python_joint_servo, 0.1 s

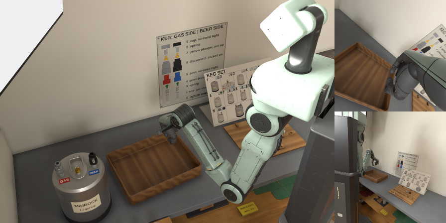R joints -1 4 134 -19 -104 16, 520 -39 1010, -1 -4 -100, 90 -44 1, 5, tips 22 39 129, 24 74 130, 8 53 89, -13 49 79. Torso joints 699. Base. Camera -234 819 2115, 51 -58 -64, -76 -64 -3
arm.servo_j([-0.023, 0.072, 2.341, -0.327, -1.813, 0.287])
arm.gripper.move(0.005)
arm.move_thumb(0.022, 0.039, 0.129)
arm.move_index(0.024, 0.074, 0.130)
arm.move_middle(0.008, 0.053, 0.089)
arm.move_ring(-0.013, 0.049, 0.079)
torso.move(0.699)
base.move(0.000, 0.000, 0.000)

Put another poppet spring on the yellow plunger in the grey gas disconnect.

arm.servo_j([0.122, 0.007, 2.376, -0.245, -1.757, 0.205])
arm.move_thumb(0.022, 0.039, 0.128)
arm.move_middle(0.008, 0.052, 0.089)
arm.move_ring(-0.013, 0.049, 0.080)
